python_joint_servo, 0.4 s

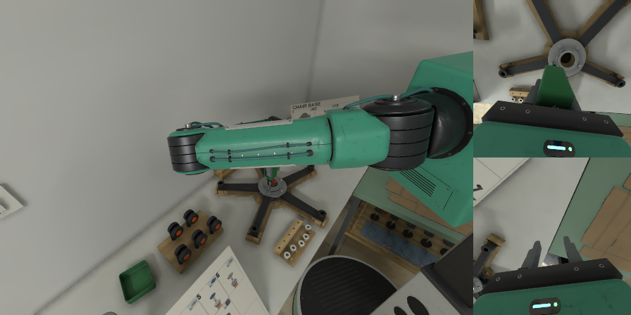R joints 73 47 -107 115 -115 69 101, 452 -208 167, 0 0 -100, -45 -89 0, 47. L joints 70 66 -99 124 67 -72 89, 421 303 214, 0 0 -100, 44 -90 0, 42. Torso joints 807. Base. Camera -168 610 852, 74 -19 -65, -30 -95 -5
right.servo_j([1.269, 0.827, -1.872, 2.012, -2.004, 1.207, 1.770])
right.gripper.move(0.047)
left.servo_j([1.227, 1.143, -1.736, 2.162, 1.170, -1.264, 1.555])
left.gripper.move(0.042)
torso.move(0.807)
base.move(0.000, 0.000, 0.000)

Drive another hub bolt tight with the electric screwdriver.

right.servo_j([1.270, 0.828, -1.872, 2.013, -2.004, 1.208, 1.770])
left.servo_j([1.227, 1.143, -1.732, 2.165, 1.171, -1.268, 1.557])
left.gripper.move(0.032)
